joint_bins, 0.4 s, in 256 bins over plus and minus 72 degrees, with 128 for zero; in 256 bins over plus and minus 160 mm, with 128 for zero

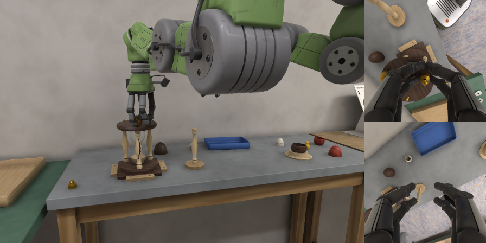R joints 0 2 96 17 116 153 -101, 543 -194 261, 0 0 -100, -80 -60 0, 37, tips 18 -27 147, 18 26 147, -18 26 147, -18 -26 147. L joints -12 1 86 21 51 -136 13, 547 97 187, 0 0 -100, -64 77 0, 0, tips 18 6 144, 18 -7 143, -18 -17 147, -18 17 147. Torso joints 820. Base. Camera -131 440 334, 79 -58 -20, -60 -80 -1

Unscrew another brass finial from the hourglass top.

128 128 128 128 128 128 128 75 128 128 128 128 128 128 128 128 128 128 128 128 128 128 128 129 129 126 125 55 128 140 131 128 115 132 128 114 132 128 143 132 129 128 128 128
